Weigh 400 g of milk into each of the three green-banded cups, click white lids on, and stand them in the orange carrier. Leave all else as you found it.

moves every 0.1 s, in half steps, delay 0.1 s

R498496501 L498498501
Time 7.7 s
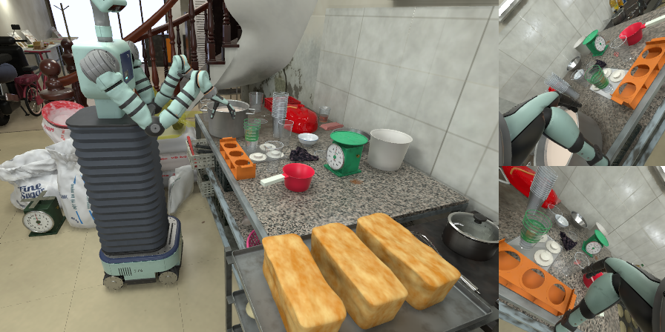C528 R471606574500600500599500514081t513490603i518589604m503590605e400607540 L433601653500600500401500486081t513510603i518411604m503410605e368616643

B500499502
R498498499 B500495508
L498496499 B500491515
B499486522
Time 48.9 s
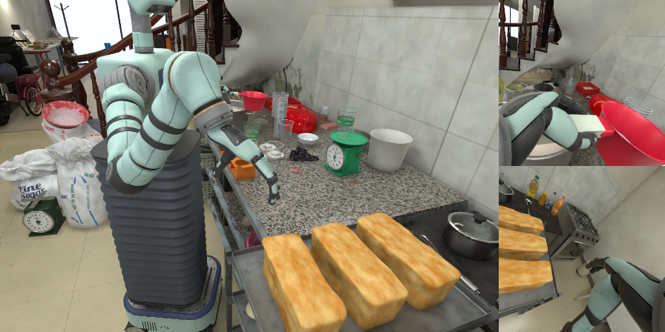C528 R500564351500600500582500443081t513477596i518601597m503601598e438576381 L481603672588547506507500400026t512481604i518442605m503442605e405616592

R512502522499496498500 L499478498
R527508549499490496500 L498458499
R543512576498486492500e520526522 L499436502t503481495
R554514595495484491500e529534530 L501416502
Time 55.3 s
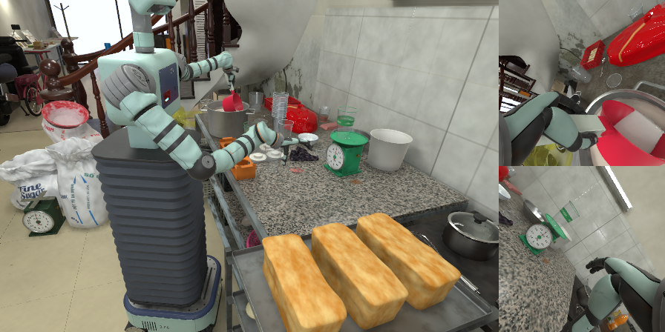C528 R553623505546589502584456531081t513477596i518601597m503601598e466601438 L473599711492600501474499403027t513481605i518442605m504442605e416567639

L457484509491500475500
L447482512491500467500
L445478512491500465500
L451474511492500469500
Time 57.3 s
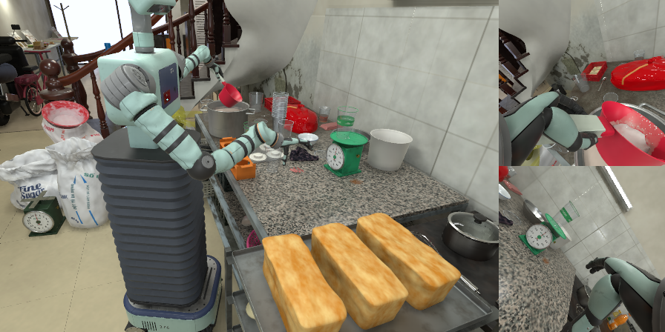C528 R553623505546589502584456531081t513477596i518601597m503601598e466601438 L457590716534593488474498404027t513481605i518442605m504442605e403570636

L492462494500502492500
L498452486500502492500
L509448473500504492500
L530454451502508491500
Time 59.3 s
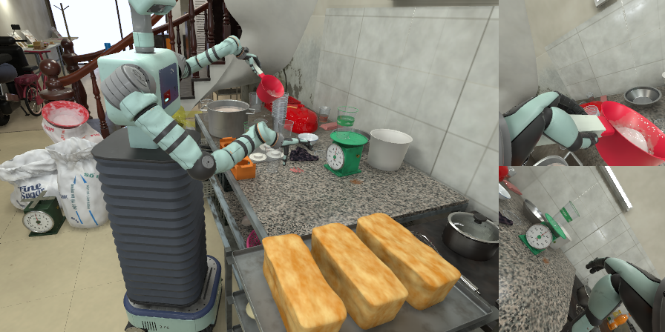C528 R553623505546589502584456531081t513477596i518601597m503601598e466601438 L516564652545589494444522420027t514482605i518442605m504442605e415563640

L584478442507512494500e567462503
L586480444507512494500
L586480448507512494500
L587478454507512494500e581482485
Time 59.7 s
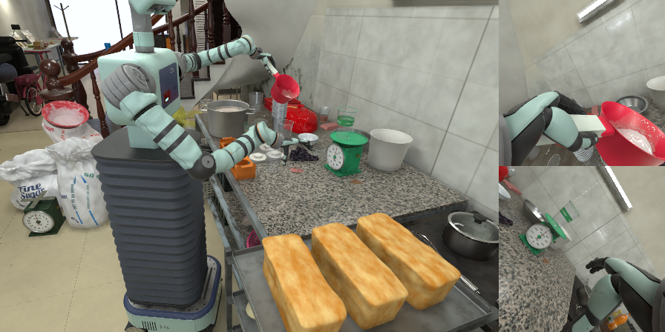C528 R553623504546589502584456531081t513477596i518601597m503601598e466600438 L535561640546588495438528426027t514482605i518442605m504442605e431553641

Re502500501 L590478457507512494500e593512475
L594480456507512494500
L596484458507512494500
L596478458509514494500
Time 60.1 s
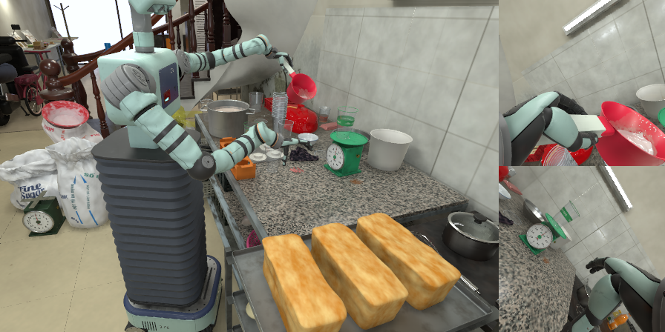C528 R553624504545589502584456531081t513477596i518601597m503601598e466601438 L556559631547588495433533433027t514482605i518442605m504442605e451552636

L596480458509512494500
L594480458508512492500
L594480456508512492500
L593482459509510494500
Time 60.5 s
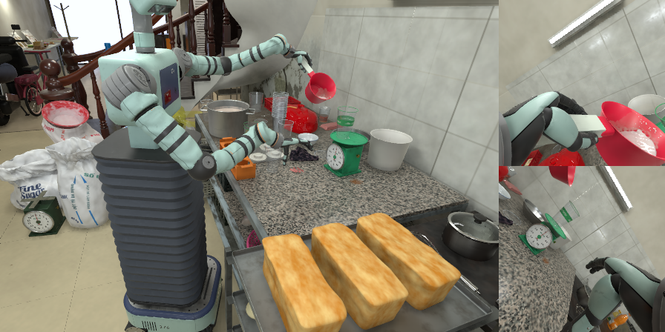C528 R553623504546589502584456531081t513477596i518601597m503601598e466601438 L578555622550587495428538442027t514482605i518442605m504442605e471555623

L589484460509510494500t500481495m500505499
L568492467507508494500
L543500476507506496500
L521494472516502500500
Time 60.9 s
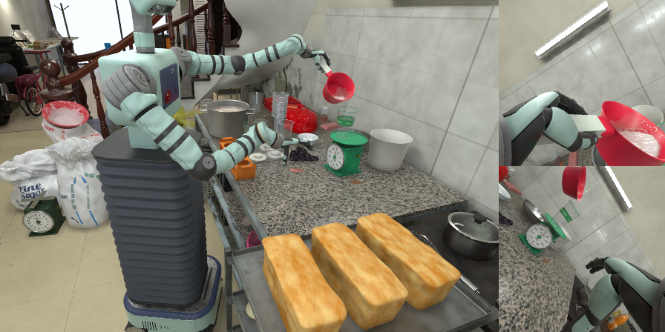C528 R553623504546589502584456531081t513477596i518601597m503601598e466601438 L596553615551586496425542449027t513481605i518442605m504442605e487551608

L507482463525500502500
L501480458530500502500
L501482458528500503500t503481495m500507498
L504482462525500502500
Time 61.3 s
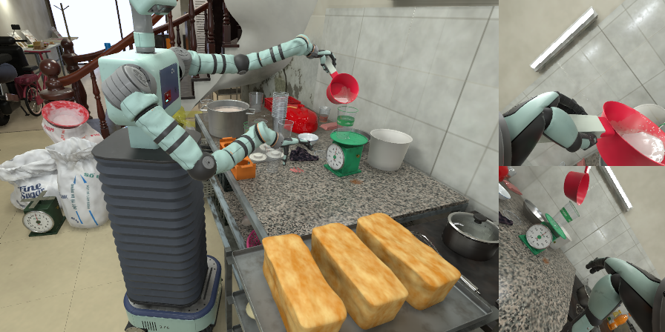C528 R553623505546589502584456531081t513477596i518601597m503601598e466601438 L601552608550586510423549458027t511481604i518442605m504441606e491549602

L503482464523500502500
L501482465521500503500
L501484465521500503500
L501484465524500504500
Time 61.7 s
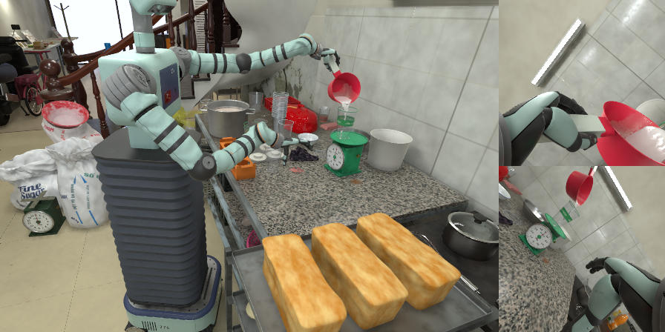C528 R553623504546589502584456531081t513477596i518601597m503601598e466601438 L603549601547584525422553468026t512481604i518442605m503442606e493547597

L500486463524500504500
L500488463521500503500
L501490465519500503500t504481495
L498492478513500501500
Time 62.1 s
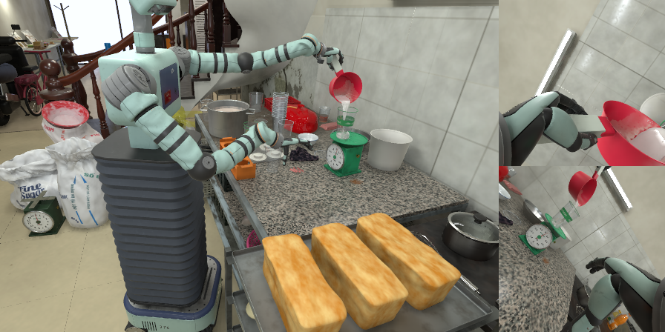C528 R553623504546589502584456531081t513477596i518601597m503601598e466601438 L604547594545580539420556477026t512481604i518442605m503442606e496546591

hold
L496496499502500499500
hold
hold
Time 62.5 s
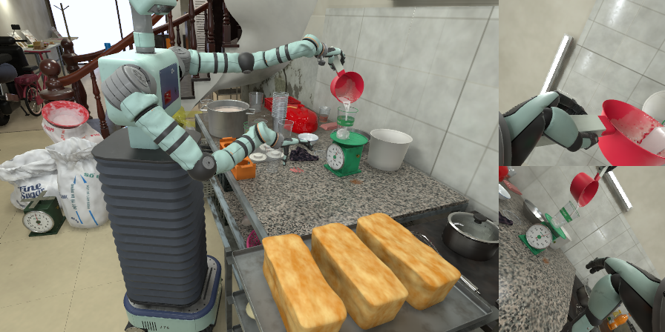C528 R553623504546589502584456531081t513477596i518601597m503601598e466601438 L604546591544578544420556480026t514481605i518442605m503442606e497545589

hold
hold
hold
L493498498
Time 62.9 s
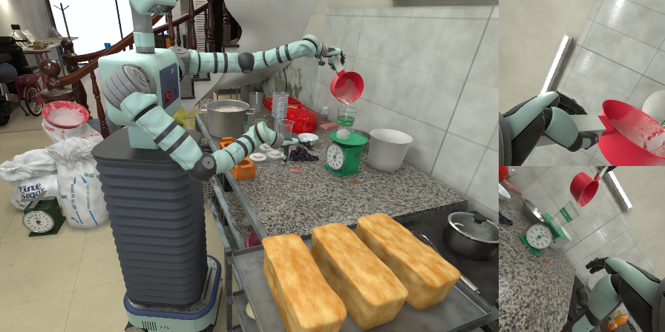C528 R553623504546589502584456531081t513477596i518601597m503601598e466601438 L604546592544578544420556481026t514481605i518442605m503442606e497545589

hold
hold
hold
hold
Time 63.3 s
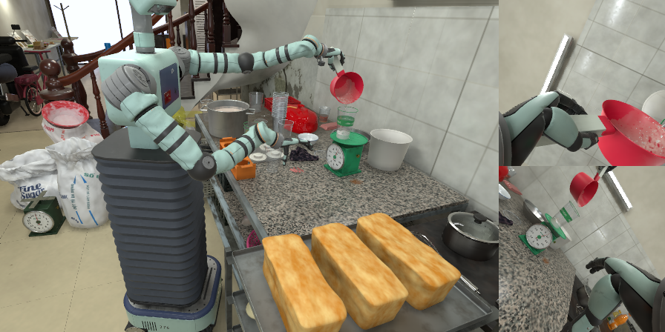C528 R553623504546589502584456531081t513477596i518601597m503601598e466601438 L604547592544578544420556481026t514481605i518442605m503442606e497546589

Lt501481495i499513497
hold
hold
hold
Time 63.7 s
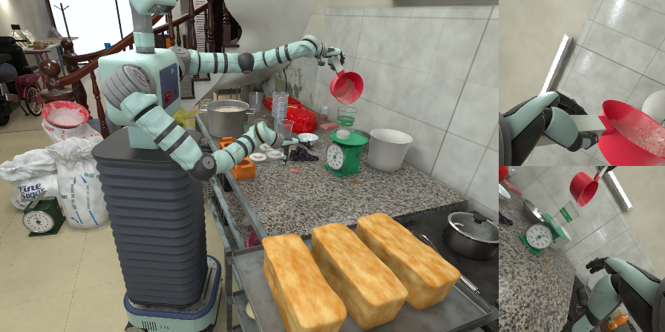C528 R553623504546589502584456531081t513477596i518601597m503601598e466601438 L604547591544578544420556481026t514481605i517442606m503442606e497546589

hold
hold
hold
hold
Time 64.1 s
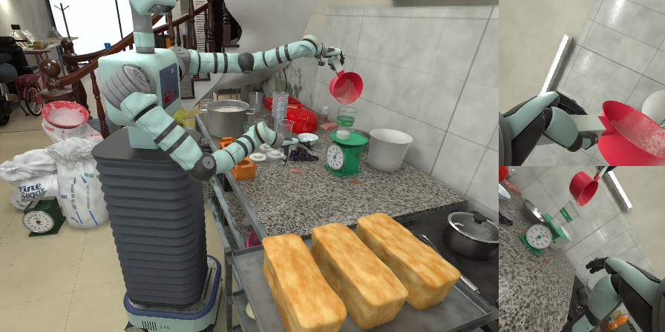C528 R553623504546589502584456531081t513477596i518601597m503601598e466601438 L604547592544578544420556481026t513481605i517442606m503442606e497546589

hold
hold
hold
hold
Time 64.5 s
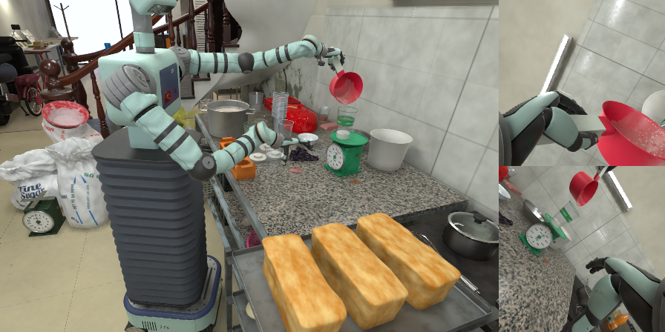C528 R553623504546589502584456531081t513477596i518601597m503601598e466601438 L604547592544578544420556481026t513481605i517442606m503442606e497546589

hold
hold
Lt500481495m501506497
hold
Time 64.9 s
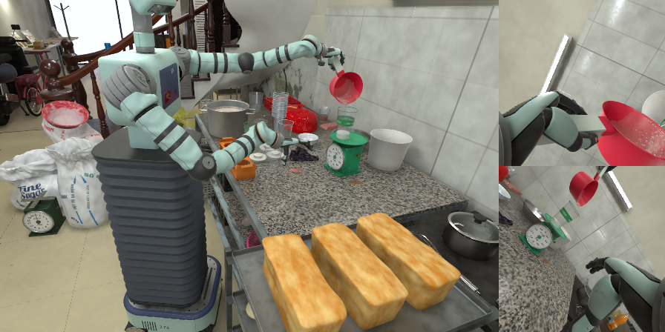C528 R553623504546589502584456531081t513477596i518601597m503601598e466601438 L604547592544578544420556481026t513481605i517442606m503442606e497546589

hold
hold
hold
hold
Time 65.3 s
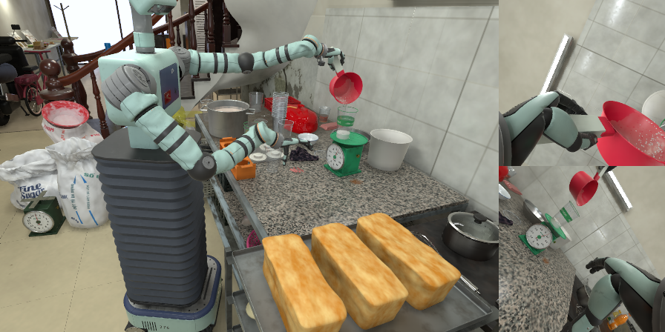C528 R553623504546589502584456531081t513477596i518601597m503601598e466601438 L604547592544578544420556481027t512481604i517442606m504442605e497546589

hold
hold
hold
hold
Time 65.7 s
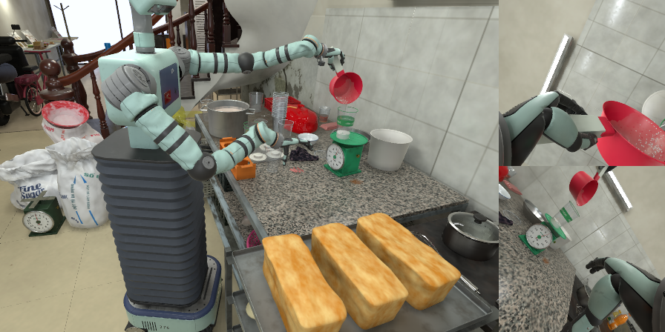C528 R553623504546589502584456531081t513477596i518601597m503601598e466601438 L604547592544578544420556481027t512481604i517442606m504442605e497546589

hold
hold
hold
hold
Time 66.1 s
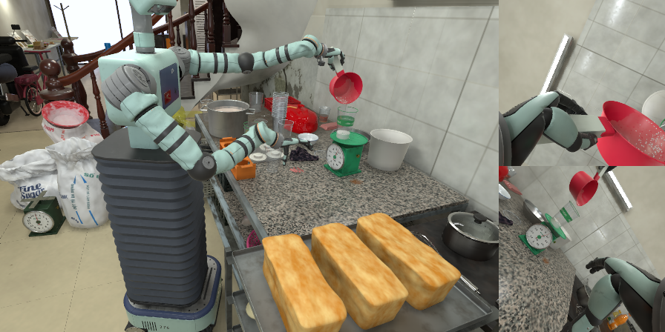C528 R553623504546589502584456531081t513477596i518601597m503601598e466601438 L604547592544578544420556481027t512481604i517442606m504442605e497546589

Lt503481495
hold
hold
hold
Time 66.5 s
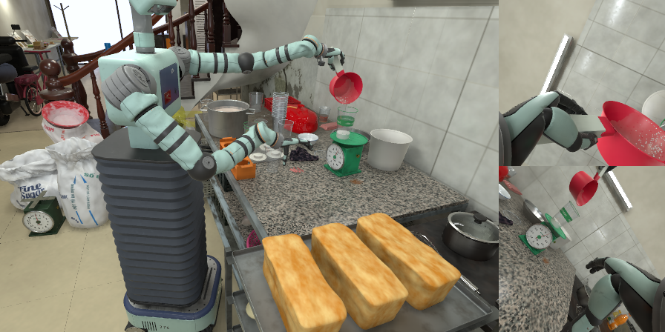C528 R553623504546589502584456531081t513477596i518601597m503601598e466601438 L604547592544578544420556481027t513481605i517442606m504442605e497546589

hold
hold
hold
hold
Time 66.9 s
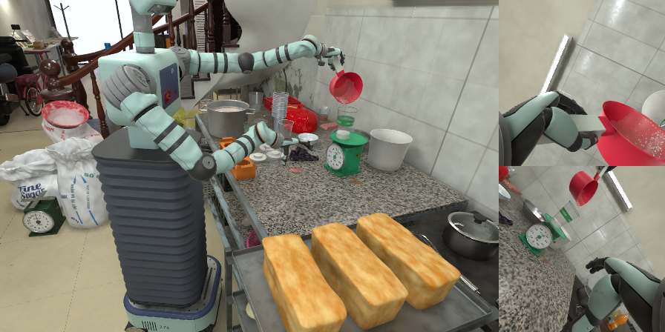C528 R553623504546589502584456531081t513477596i518601597m503601598e466601438 L604547592544578544420556481027t513481605i517442606m504442605e497546589

hold
hold
hold
hold
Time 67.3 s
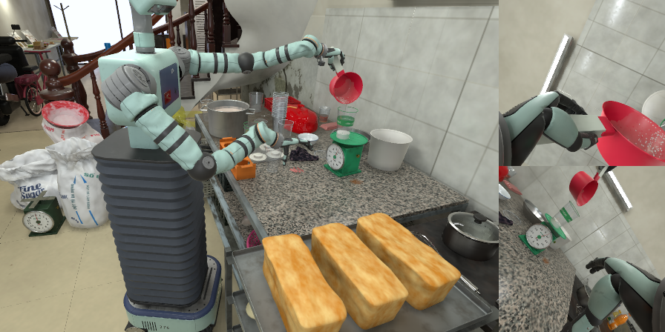C528 R553623504546589502584456531081t513477596i518601597m503601598e466601438 L604547592544578544420556481027t513481605i517442606m504442605e497546589

L501500527485498498500
L503500551470498498500
L490478542477498498500
L473458522491496498500e492484523
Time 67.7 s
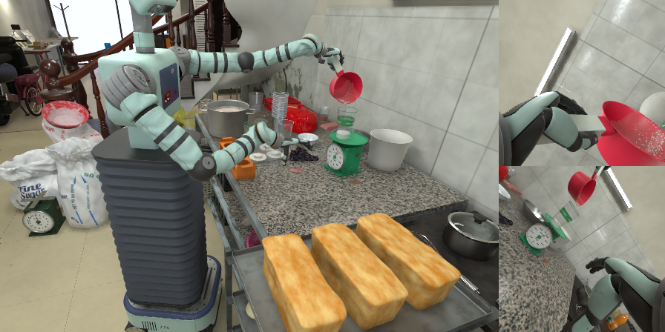C528 R553623504546589502584456531081t513477596i518601597m503601598e466601438 L605547597544582536420554474027t513481605i517442606m504442605e496545591

L438472525494492502500e476506556
L406498537491488506500
L391514548491486506500
L385518551491484506500
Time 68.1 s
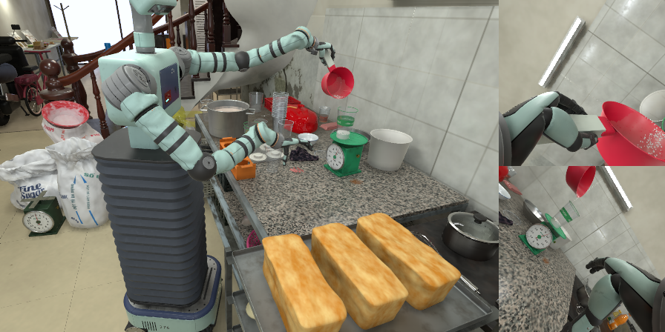C528 R553623504546589502584456531081t513477596i518601597m503601598e466601438 L592543604541585532421551465027t513481605i517442606m504442605e490547603

L385520551490482509500
L387520549490482509500
L387520549490482509500e426512565
L388520553488482509500
